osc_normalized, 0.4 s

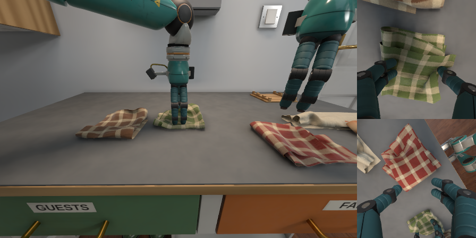R 429 -218 282, 1 0 -100, -81 58 -1, 56, tips 0 -37 145, 12 36 147, -12 36 147. L 551 1 196, 1 0 -100, 100 5 1, 78, tips 0 50 145, 12 -45 147, -12 -45 147. Base. Head 0 25. Camera 191 0 345, 91 0 -42, 0 -100 0

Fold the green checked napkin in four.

[0.000, 0.000, 0.000, 0.000, 0.000, 0.000, 0.11, 0.000, 0.000, 0.000, 0.000, 0.000, 0.000, 0.000, 0.000, 0.000, 0.034, 0.003, -0.001, 0.000, 0.001, 0.007, -0.44, 0.000, -0.015, 0.004, 0.000, -0.041, -0.004, 0.000, -0.041, -0.004, 0.000, 0.000, 0.000, 0.000, 0.000]
